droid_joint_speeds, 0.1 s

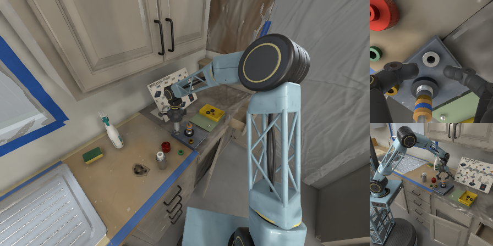R joints -8 35 36 100 -24 54 36, 614 373 994, -1 0 -100, 95 30 -1, 38, tips 0 -32 158, 30 125 157, 0 29 160, -30 125 157. Torso joints 485. Base. Head 10 44. Camera 21 218 1640, 71 12 -70, 17 -99 0

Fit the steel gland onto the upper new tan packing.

[0.00, 0.00, 0.00, 0.00, 0.00, 0.00, 0.00, 0.75, 0.000, 0.000, 0.000, 0.000, 0.000, 0.000, 0.000, 0.000, 0.000, 0.000, 0.000, 0.000, 0.000, 0.000, 0.000, 0.00, 0.00, 0.00]
